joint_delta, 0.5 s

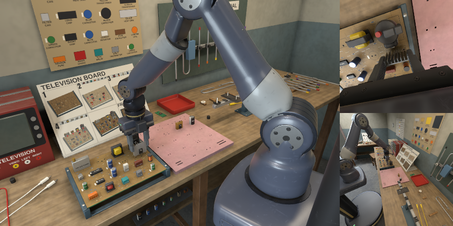R joints -10 44 90 0 46 27, 508 82 67, 0 0 -100, -28 -96 0, 49. Torso joints 525. Base. Camera -31 540 564, 57 -67 -47, -78 -63 -4

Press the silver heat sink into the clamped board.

R501511501500488499490 B500500500
